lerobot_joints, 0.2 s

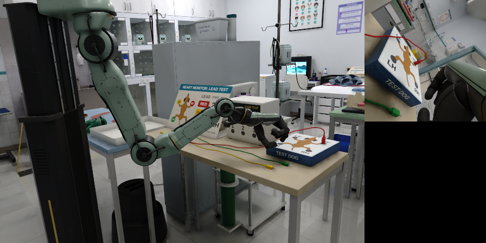R joints -9 12 109 -7 -58 -23, 718 72 89, 49 -29 -82, 83 43 35, 9, tips 22 36 129, 24 77 131, 8 53 89, -13 48 80. Torso joints 634. Base. Camera 447 -919 436, -10 97 -24, 99 9 -6
{"j1.pos": -9.0, "j2.pos": 11.9, "j3.pos": 109.3, "j4.pos": -7.5, "j5.pos": -58.3, "j6.pos": -23.0, "grip.pos": 8, "thumb_x.pos": 22.4, "thumb_y.pos": 36.4, "thumb_z.pos": 128.7, "index_x.pos": 23.7, "index_y.pos": 76.6, "index_z.pos": 130.5, "middle_x.pos": 8.3, "middle_y.pos": 52.6, "middle_z.pos": 89.4, "ring_x.pos": -13.5, "ring_y.pos": 48.4, "ring_z.pos": 79.7, "t1.pos": 634.4, "forward.pos": 0.0, "left.pos": 0.0, "turn_left.pos": 0.0}

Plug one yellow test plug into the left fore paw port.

{"j1.pos": -8.6, "j2.pos": 8.8, "j3.pos": 113.0, "j4.pos": -5.8, "j5.pos": -58.3, "j6.pos": -33.1, "grip.pos": 8, "thumb_x.pos": 22.4, "thumb_y.pos": 36.8, "thumb_z.pos": 128.7, "index_x.pos": 23.7, "index_y.pos": 76.4, "index_z.pos": 130.5, "middle_x.pos": 8.3, "middle_y.pos": 52.1, "middle_z.pos": 88.7, "ring_x.pos": -13.4, "ring_y.pos": 48.4, "ring_z.pos": 79.3, "t1.pos": 634.4, "forward.pos": -0.1, "left.pos": 0.0, "turn_left.pos": 0.0}
